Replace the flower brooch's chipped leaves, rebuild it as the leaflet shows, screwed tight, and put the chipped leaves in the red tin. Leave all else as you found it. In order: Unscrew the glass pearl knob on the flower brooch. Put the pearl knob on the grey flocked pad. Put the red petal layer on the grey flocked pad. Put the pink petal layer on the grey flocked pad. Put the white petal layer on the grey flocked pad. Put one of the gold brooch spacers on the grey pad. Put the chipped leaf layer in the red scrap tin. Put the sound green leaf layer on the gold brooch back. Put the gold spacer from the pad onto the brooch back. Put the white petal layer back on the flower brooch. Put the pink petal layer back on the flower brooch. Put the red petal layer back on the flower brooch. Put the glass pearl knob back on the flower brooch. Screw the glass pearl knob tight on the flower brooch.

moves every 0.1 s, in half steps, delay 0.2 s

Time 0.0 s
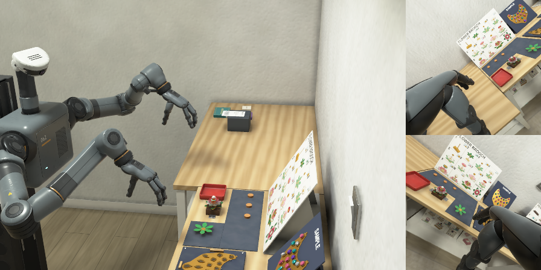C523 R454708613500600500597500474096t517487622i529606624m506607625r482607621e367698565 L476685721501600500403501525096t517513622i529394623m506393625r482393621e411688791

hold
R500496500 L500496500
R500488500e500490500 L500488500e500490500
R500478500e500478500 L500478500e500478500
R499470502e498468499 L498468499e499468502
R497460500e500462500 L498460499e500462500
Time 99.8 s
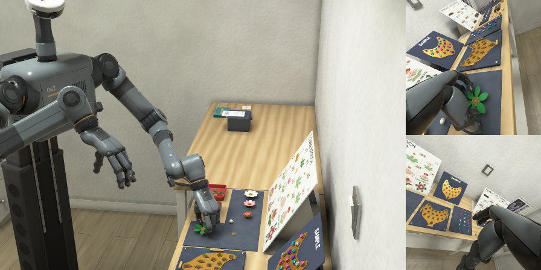C523 R441656550500600500584500445096t517487622i529606623m506607625r482607621e339645547 L501741616500600500449500586021t517480608i526428609m506456574r487459567e452682718

hold
Li500503499m500500498r500500498
L500500500
L500490500
L500476503
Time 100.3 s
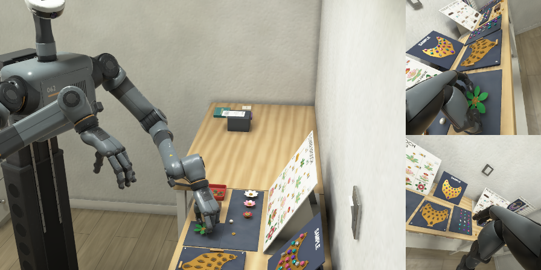C523 R441656550500600500584500445096t517487622i529606623m506607625r482607621e339645547 L501741616500600500449500586021t517480608i526428609m506456570r487459563e452682718

L506460516
L510452534e515480541
L515454558
L522464580
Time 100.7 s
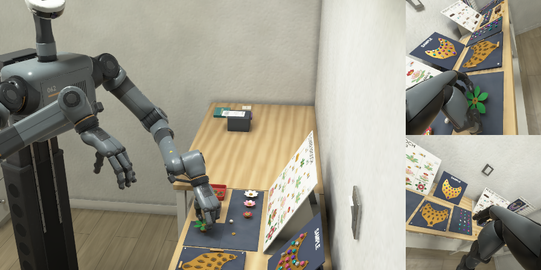C523 R441656550500600500584500445096t517487622i529606623m506607625r482607621e339645547 L502736618500600500449500586021t517480608i526429609m506456570r487459562e453681721

L525478592
L525492595500500500500
L524500584
L519500570
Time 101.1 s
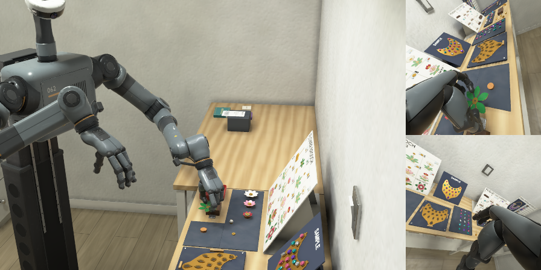C523 R441656550500600500584500445096t517487622i529606623m506607625r482607621e339645547 L506728634500600500449500586021t517480608i526429609m506456570r487459562e454675735

L512500545
L506502522
L503504507
L500504503
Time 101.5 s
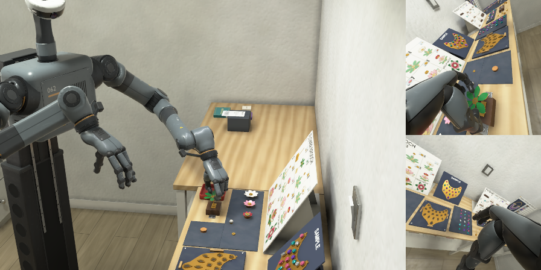C523 R441656550500600500584500445096t517487622i529606623m506607625r482607621e339645547 L510728649501600500449501586021t517480608i526429609m506456570r487459562e452669746

hold
L500500500500498500500
hold
hold
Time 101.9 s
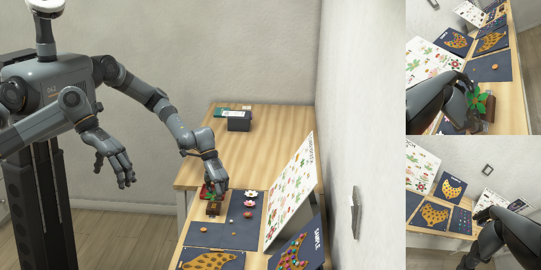C523 R441656550500600500584500445096t517487622i529606623m506607625r482607621e339645547 L511729650500600500449500586021t517480608i526429609m506456570r487459562e452669747

hold
L500504500
L500510500
L500512500
L500510500
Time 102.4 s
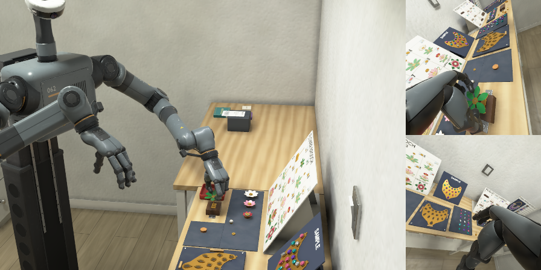C523 R441656550500600500584500445096t517487622i529606623m506607625r482607621e339645547 L511729650500600500449500586021t517480608i526429609m506456570r487459562e451669747

L500510500
L497510500
L497510500
L500510500
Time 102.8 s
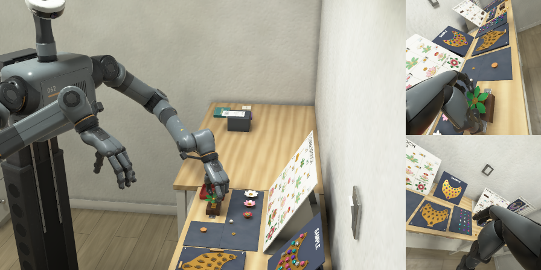C523 R441656550500600500584500445096t517487622i529606623m506607625r482607621e339645547 L511732650500600500449500586021t517480608i526429609m506456570r487459562e451670746

L502510501
L500510500
L500510500
L500510500
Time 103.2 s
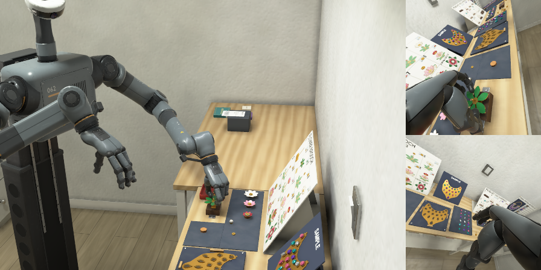C523 R441656550500600500584500445096t517487622i529606623m506607625r482607621e339645547 L511734650500600500449500586021t517480608i526429609m506456570r487459562e451671746

L500510500
L500510500
L500510500
L500510500
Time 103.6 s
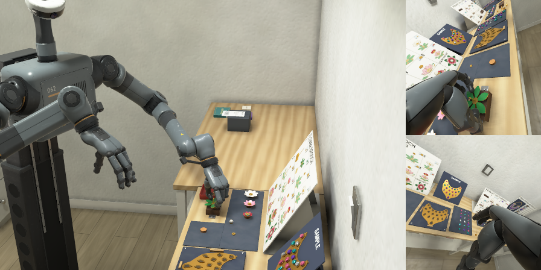C523 R441656550500600500584500445096t517487622i529606623m506607625r482607621e339645547 L511736650500600500449500586021t517480608i526429609m506456570r487459562e450672745

hold
L500500500
L500500500
hold
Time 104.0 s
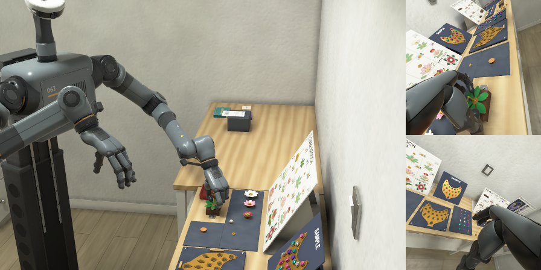C523 R441656550500600500584500445096t517487622i529606623m506607625r482607621e339645547 L511738650500600500449500586021t517480608i526429609m506456570r487459562e450672744

hold
hold
hold
Li500502500m500500499
Lt500500501i500499502m500500501r500500501
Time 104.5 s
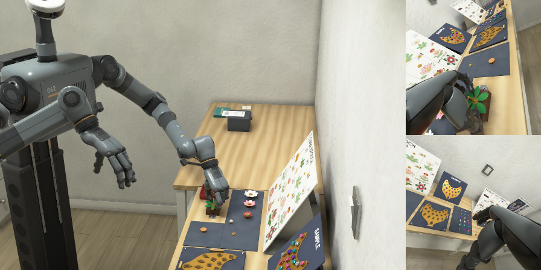C523 R441656550500600500584500445096t517487622i529606623m506607625r482607621e339645547 L511738650500600500449500586021t517480608i526429609m506456570r487459562e450672744

Lt500505503i500493504m500500504r500500503
L499500502t500509504i501489505m500500506r500500505
Lt500510504i501489504
hold
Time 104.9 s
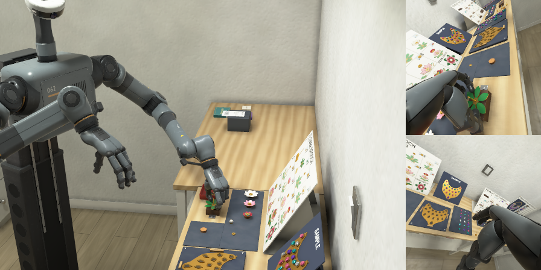C523 R441656550500600500584500445096t517487622i529606623m506607625r482607621e339645547 L511738650500600500449500586025t517482610i526425612m506457572r487460564e450672744

Lt500502501i500495502
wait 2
L500502500
L500492500
L501478498
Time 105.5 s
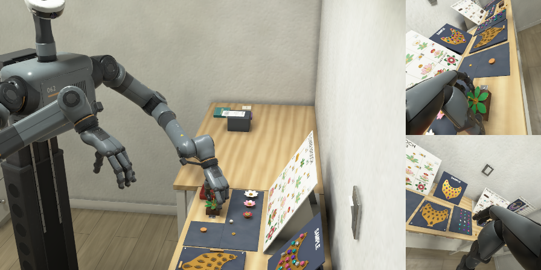C523 R441656550500600500584500445096t517487622i529606623m506607625r482607621e339645547 L511737650500600499449501586036t517490613i527418614m506456575r487459567e450672745

L501462498i500501500
L501452498
L502458494500498500500i500502499
L506470485500494500500
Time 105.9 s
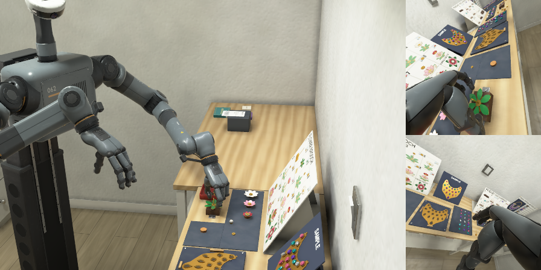C523 R441656550500600500584500445096t517487622i529606623m506607625r482607621e339645547 L511733650500600500449500586037t517490613i527416615m506456575r487459567e451671746

L516484464500488500500
L524494443500480500500
L528500427502474501500
L534504416500470500500
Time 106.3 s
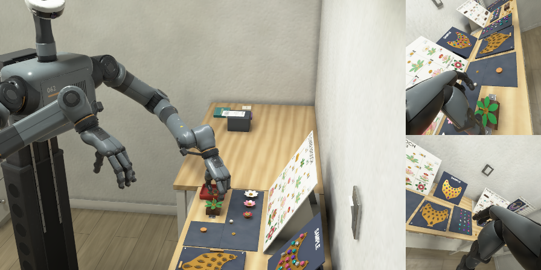C523 R441656550500600500584500445096t517487622i529606623m506607625r482607621e339645547 L512726646500600499444501583036t517490613i527418614m506456575r487459567e453671743

L535512410500468497500
L534522411501468498500
L532536417501470498500
L528546427500474497500
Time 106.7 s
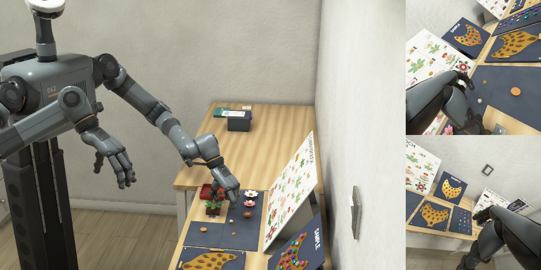C523 R441656550500600500584500445096t517487622i529606623m506607625r482607621e339645547 L520727629499600500427500569036t517490613i527418614m506456575r487459567e456677723

L521542446500480497500
L512532467500486497500
L506518485
hold
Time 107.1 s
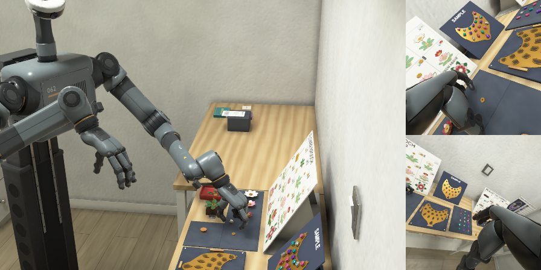C523 R441656549500600500584500445096t517487622i529606623m506607625r482607621e339645547 L526736613499600500415499553036t517490613i527418614m506456575r487459567e456678701

hold
hold
hold
hold
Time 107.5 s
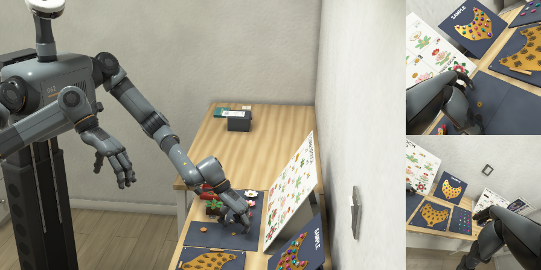C523 R441656550500600500584500445096t517487622i529606623m506607625r482607621e339645547 L527738611500600500414500551036t517490613i527418614m506456575r487459567e456678698

L500502500t500494495i499505495
L502506501t500489495i499511495
L502508501t500489496i499511496
L500510500t500491498i499509498
L498510499t500491499i499506499
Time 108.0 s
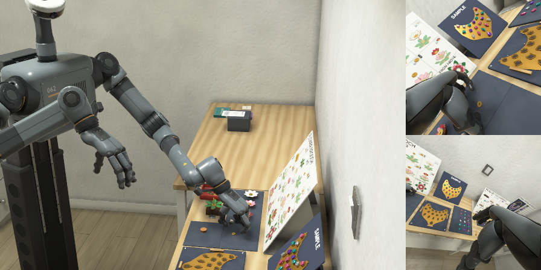C523 R441656550500600500584500445096t517487622i529606623m506607625r482607621e339645547 L527738611500600500414500551028t517484609i527423610m506456575r487459567e455678698

L500508500i499505500
L500508500t500504500i500501500m500500499r500500499
L500510500t501504499i500502499m500500497r500500497
L500510500t500501500i500501500m500499500r500501500
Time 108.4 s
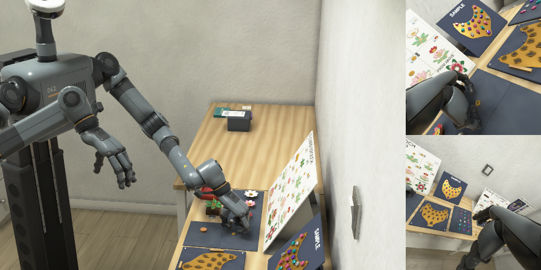C523 R441656550500600500584500445096t517487622i529606623m506607625r482607621e339645547 L527741611500600500414500551012t517473608i526433609m506456575r487459567e455678697

L500508500t500497500m500500501r500500501
L499508502t500496501i500501501
L499510502t500499500i500501500
L500508500t500499499i500503499m500500498r500500498
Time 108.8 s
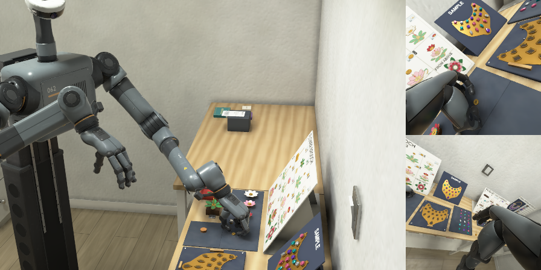C523 R441656550500600500584500445096t517487622i529606623m506607625r482607621e339645547 L527743611500600500414500551013t517475608i526435609m506456574r487460566e455678696

L500500500i500501500m500500499r500501500
Lt500498500i500502500m500500498r500500499
Li500501500m500500498r500500498
Lm500500497r500500497
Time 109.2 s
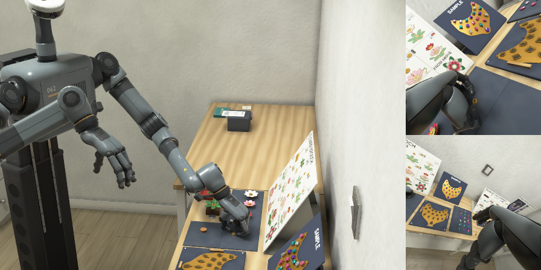C523 R441656550500600500584500445096t517487622i529606623m506607625r482607621e339645547 L527744611500600500414500551010t517473607i525437608m506456574r487460566e454679696

Lt500498500m500500497r500500497
hold
Lt500501500i500498500m500500504r500500503
L500498500t500501500r500500504
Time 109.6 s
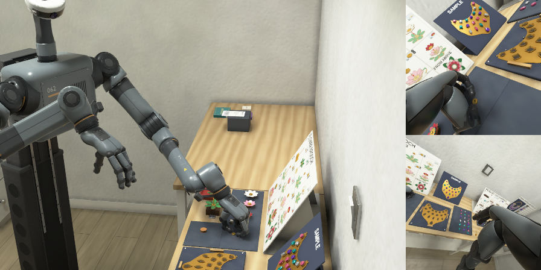C523 R441656550500600500584500445096t517487622i529606623m506607625r482607621e339645547 L527744611500600500414500551008t517471607i525438608m506456570r487460563e454679696

hold
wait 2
Lt500495500i500504500
hold
Li500504500
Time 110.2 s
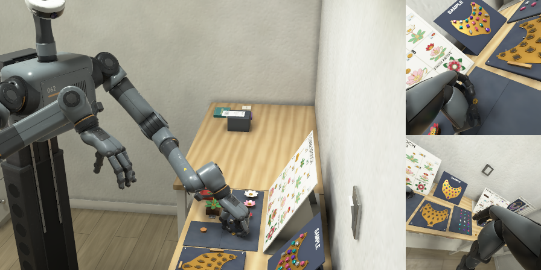C523 R441656550500600500584500445096t517487622i529606623m506607625r482607621e339645547 L527743611500600500414500551009t517472607i526436608m506456575r487460567e455679696

Li500504500
Li500504500
Lt500498500i500504500
Lt500497500i500504500
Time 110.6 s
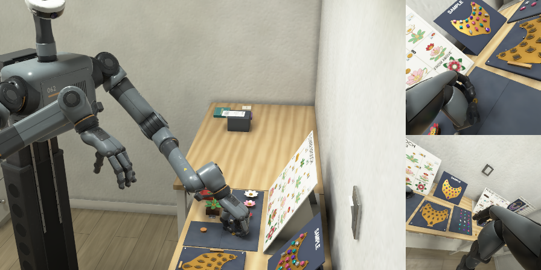C523 R441656550500600500584500445096t517487622i529606623m506607625r482607621e339645547 L527743611500600500414500551002t517467607i525440608m506456575r487460567e455679696

Lt500496500i500504500
Lt500500499i500501500
Lt501499499i500501499m500500498r500500498
Lm500500497r500500497
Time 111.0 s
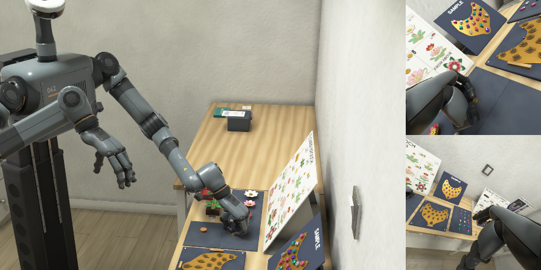C523 R441656550500600500584500445096t517487622i529606623m506607625r482607621e339645547 L527743611500600500414500551000t517466608i525444609m506456575r487460567e455679696

Lt501497499i500503499
Lt500497499m500500497r500500497
Lm500500497
Lr500499498
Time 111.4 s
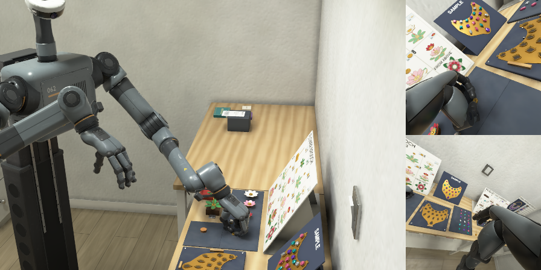C523 R441656550500600500584500445096t517487622i529606623m506607625r482607621e339645547 L527743611500600500414500551000t517466607i525444609m506456572r487460564e455679696

L500496500
L500486500
L498472506
L493458517500504500500
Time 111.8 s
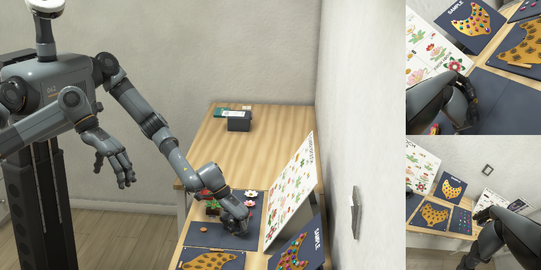C523 R441656550500600500584500445096t517487622i529606623m506607625r482607621e339645547 L527743611500600500414500551000t517466608i525444609m506456569r487459562e455679696

L485450534500512500500
L479450556500520500500
L471460575502526501500
L465474586500530503500
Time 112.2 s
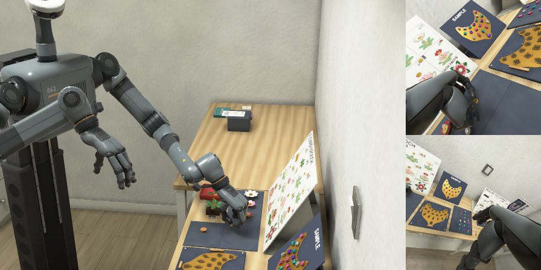C523 R441656549500600500584500445096t517487622i529606623m506607625r482607621e339645547 L525734614501600500416501554000t517466608i525444609m506456569r487459561e455679704

L463488592500532503500
L463496592499532502500
L466500584499530502500e489466598
L470500572500526503500
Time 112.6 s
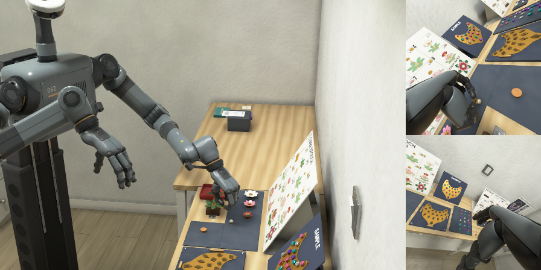C523 R441656550500600500584500445096t517487622i529606623m506607625r482607621e339645547 L518728633501600500430501571000t517466608i525444609m506456569r487459561e453678727

L479500554500520503500
L488502531502512501500
L495502514
L498504506
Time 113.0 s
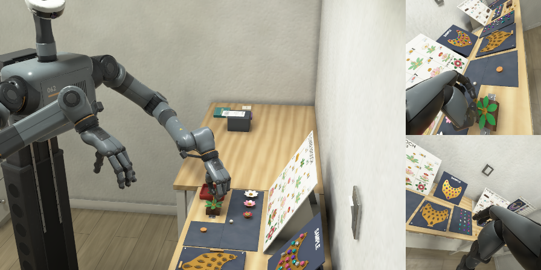C523 R441656550500600500584500445096t517487622i529606623m506607625r482607621e339645547 L512728648500600500445501583000t517466608i525444609m506456569r487459561e451672745

L499502502499500502500
L500502500
hold
hold
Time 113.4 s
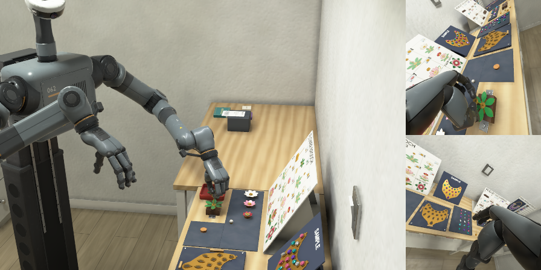C523 R441656550500600500584500445096t517487622i529606623m506607625r482607621e339645547 L511729650500600500447500584000t517466608i525444609m506456569r487459561e451671746

hold
L500504500
L500508500
L500510500
L500510500
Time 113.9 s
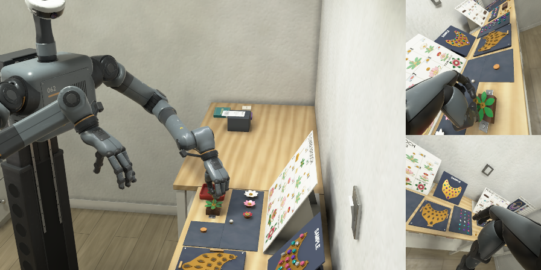C523 R441656550500600500584500445096t517487622i529606623m506607625r482607621e339645547 L511729650500600500447500584000t517466608i525444609m506456569r487459561e451671746

L500510500
L500510500
L500510500
L500508500
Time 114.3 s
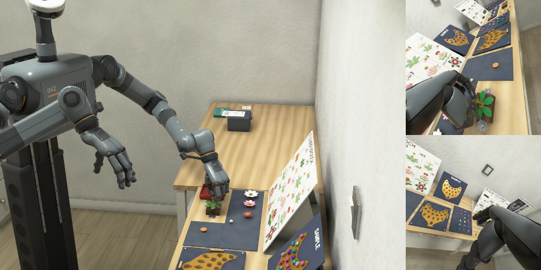C523 R441656550500600500584500445096t517487622i529606623m506607625r482607621e339645547 L511732650500600500447500585000t517466608i525444609m506456569r487459561e450672746

L500508500
L500510500
L500510500
L500510500
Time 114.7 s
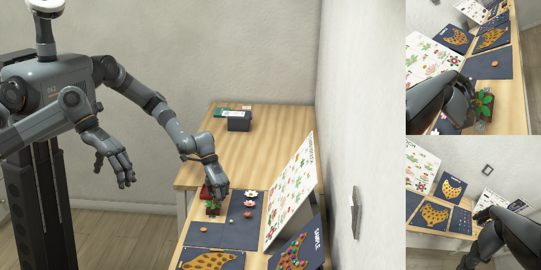C523 R441656550500600500584500445096t517487622i529606623m506607625r482607621e339645547 L511734650500600500446500584000t517466608i525444609m506456569r487459561e450672745

L499510502
L499510502
L500510500
L500510500
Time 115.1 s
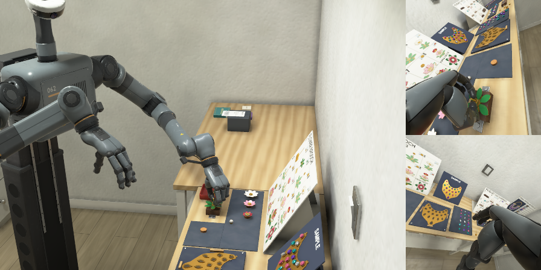C523 R441656550500600500584500445096t517487622i529606623m506607625r482607621e339645547 L511736650500600500446500584000t517466608i525444609m506456569r487459561e449673744

L500506500
L500500500
hold
hold
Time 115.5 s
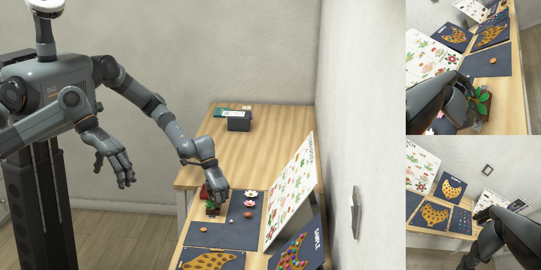C523 R441656550500600500584500445096t517487622i529606623m506607625r482607621e339645547 L511737650500600500446500584000t517466608i525444609m506456569r487459561e449674744

hold
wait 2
Lt501497499i500503498
Lt501499500i500501499
Lt500501500i500499500
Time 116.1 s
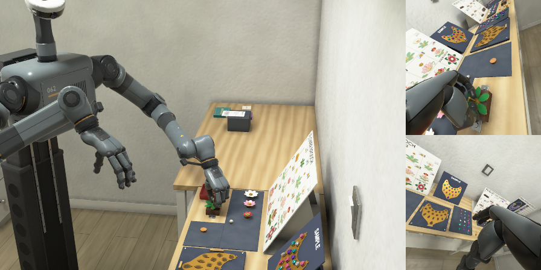C523 R441656550500600500584500445096t517487622i529606623m506607625r482607621e339645547 L511737650500600500446500584000t517466608i525444609m506456569r487459561e449674744

hold
Lt500502500i500498500
Lt500505500i501493500m500500502r500500502
Lt500507500i501491500m500500504r500501503
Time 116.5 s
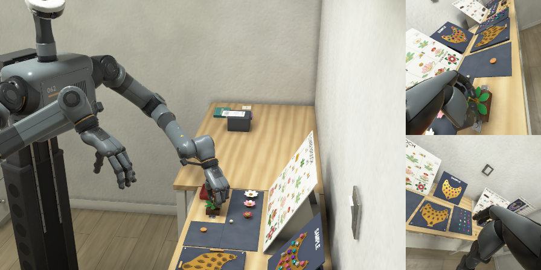C523 R441656550500600500584500445096t517487622i529606623m506607625r482607621e339645547 L511737650500600500446500584000t517467608i525444609m506456569r487459561e449674744

Lt500505500m500500504r500501504
Lm500500503
Lm500500502r500500502
hold
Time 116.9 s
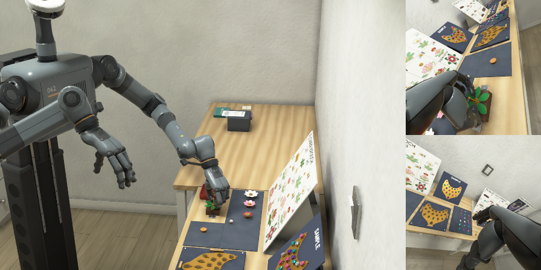C523 R441656550500600500584500445096t517487622i529606623m506607625r482607621e339645547 L511737650500600500446500584010t517473608i526436609m506456573r487460564e449674744

L499500502r500500501
hold
hold
L500488500t500501500i500499500
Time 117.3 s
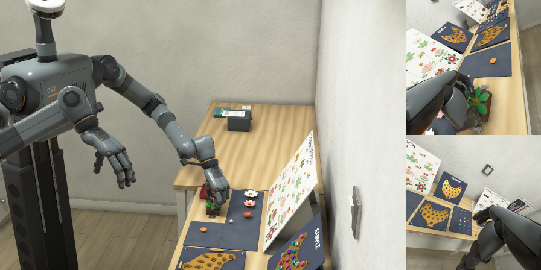C523 R441656550500600500584500445096t517487622i529606623m506607625r482607621e339645547 L511737650500600500446500584011t517473608i526435609m506456575r487460566e449674744

L500472500t500507501i500493500
L500458500t500511501i501488500
L502454501t500511502i501487502
L508462503t501509502
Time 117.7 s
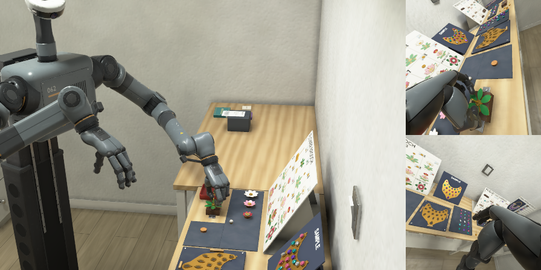C523 R441656550500600500584500445096t517487622i529606623m506607625r482607621e339645547 L511733650500600500446500584017t517477608i526431609m506456575r487460567e450673745

L517474510t500505501
L535488523500498500500i500499501
L553496536500494500500
L566500545500494500500
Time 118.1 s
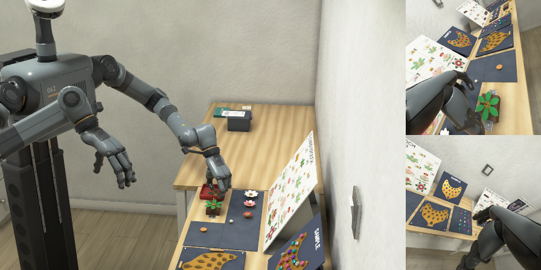C523 R441656550500600500584500445096t517487622i529606623m506607625r482607621e339645547 L514726652500600500446500584032t517487610i527420611m506456575r487460567e452669747

L576500552500494500500
L581500556500494500500
L579506554500494500500
L573522550501494498500
